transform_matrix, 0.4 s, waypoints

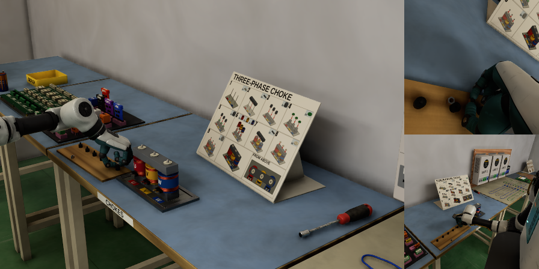R 436 -449 3, 0 0 -100, 78 -63 0, 0, tips 18 35 106, 19 56 107, 6 44 67, -9 40 59, -21 40 54. Base. Camera -654 -1461 663, 78 51 -35, 54 -84 -1
matrix: 0.626 0.780 0.001 0.436 0.780 -0.626 -0.001 -0.449 0.000 0.001 -1.000 0.003; gripper: 0.000; thumb: 0.018 0.035 0.106; index: 0.019 0.056 0.107; middle: 0.006 0.044 0.067; ring: -0.009 0.040 0.059; little: -0.021 0.040 0.054
base: 0.000 0.000 0.000

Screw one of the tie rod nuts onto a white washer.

matrix: 0.626 0.780 0.001 0.436 0.780 -0.626 -0.001 -0.449 0.000 0.001 -1.000 0.006; thumb: 0.018 0.038 0.104; index: 0.020 0.053 0.106; middle: 0.006 0.044 0.065; ring: -0.010 0.041 0.058; little: -0.021 0.040 0.052
